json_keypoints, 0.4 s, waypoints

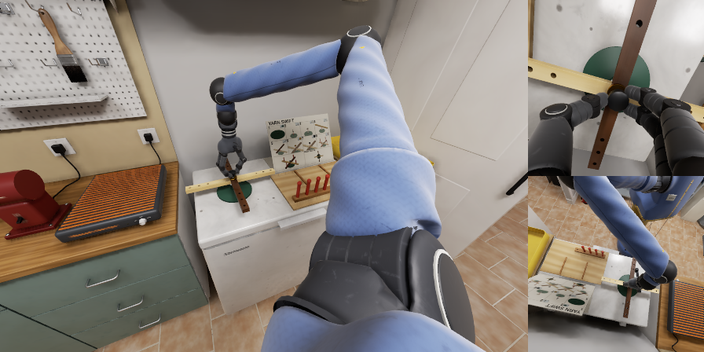R 688 -500 119, -1 3 -100, 25 97 2, 22, tips 0 -22 176, 15 23 178, -15 22 177. Base. Head -49 35. Camera 113 -74 588, 54 -61 -58, -75 -66 0
{"arm": {"points": [689.3, -502.7, 239.1, 683.2, -520.0, 118.6, 693.6, -479.2, 119.6], "thumb": [0.0, -22.1, 175.7], "index": [15.2, 22.6, 177.6], "middle": [-15.2, 22.2, 177.2]}, "base": [0.0, 0.0, 0.000], "head": [-0.848, 0.612]}

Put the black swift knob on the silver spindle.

{"arm": {"points": [685.1, -501.0, 238.3, 674.7, -505.1, 118.1, 698.1, -491.0, 118.7], "thumb": [0.0, 3.5, 164.0], "index": [15.2, 1.8, 169.7], "middle": [-15.2, 1.4, 169.3]}}
